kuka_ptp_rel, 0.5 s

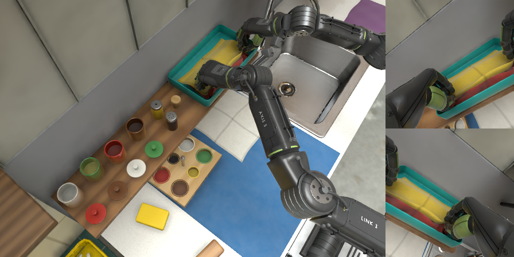R joints 96 14 -70 53 55 -68 40, 727 -88 294, 22 10 -97, 98 0 22, 2, tips 14 38 123, 22 54 125, 4 57 126, -12 55 121, -29 60 109. L joints 108 17 -97 54 76 -57 45, 726 99 297, 22 -9 -97, -97 0 -22, 3, tips 16 -37 123, 21 -55 125, 4 -56 125, -12 -56 122, -29 -60 110. Torso joints 476. Base. Camera 428 584 1038, 29 -38 -88, -79 -61 0

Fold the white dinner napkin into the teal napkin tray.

R: PTP_REL {A1 0.81, A2 -0.33, A3 0.43, A4 -0.61, A5 0.32, A6 -0.69, A7 -0.56}
R: GRIP(18.5)
R: SET_thumb({thumb_x 0.0, thumb_y -0.9, thumb_z 0.9})
R: SET_index({index_x -0.7, index_y 0.9, index_z 0.0})
R: SET_middle({middle_x 0.2, middle_y 0.5, middle_z -0.1})
R: SET_ring({ring_x 0.0, ring_y 3.6, ring_z -0.2})
R: SET_little({little_x 0.2, little_y 2.6, little_z 0.1})
L: PTP_REL {A1 0.64, A2 -0.17, A3 0.54, A4 -0.43, A5 0.43, A6 -0.84, A7 -0.65}
L: GRIP(18.6)
L: SET_thumb({thumb_x -0.4, thumb_y 1.7, thumb_z 0.5})
L: SET_index({index_x -0.5, index_y -1.5, index_z -0.3})
L: SET_middle({middle_x 0.1, middle_y -2.5, middle_z 0.2})
L: SET_ring({ring_x 0.0, ring_y -3.7, ring_z -0.1})
L: SET_little({little_x 1.2, little_y -1.0, little_z -1.1})
